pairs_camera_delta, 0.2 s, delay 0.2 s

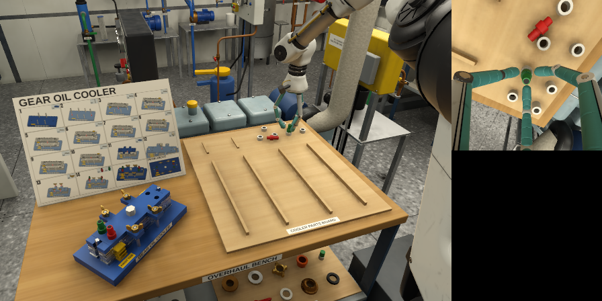R 235 -90 1178, -1 83 56, -28 -54 79, 28, tips 0 -20 199, 18 10 200, -17 10 199. Base. Camera 1483, 1 -83 -56

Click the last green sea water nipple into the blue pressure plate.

position x=+0 y=+0 z=-1 grip=-10 thumb thumb_x=+0 thumb_y=+5 thumb_z=+0 index index_x=-5 index_y=-3 index_z=+0 middle middle_x=+4 middle_y=-2 middle_z=+0 | base forward=+0 left=+0 turn_left=+0.0
